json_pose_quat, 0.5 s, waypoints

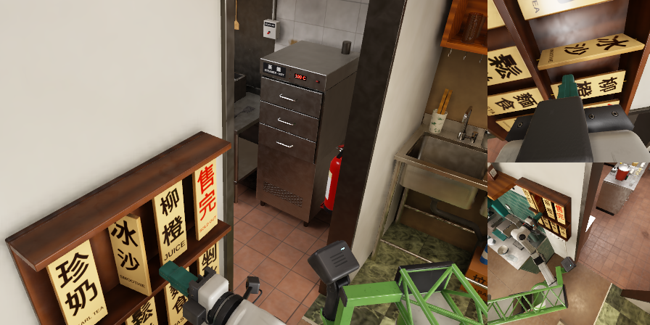R 324 593 1597, 71 71 5, -4 -4 100, 0. Camera -212 537 2175, 83 -12 -54, -14 -99 2
{"arm": {"position": [0.324, 0.593, 1.597], "rotation": [0.277, 0.264, 0.635, 0.671], "gripper": 0.000}}

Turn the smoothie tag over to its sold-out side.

{"arm": {"position": [0.318, 0.623, 1.596], "rotation": [0.279, 0.266, 0.635, 0.670]}}
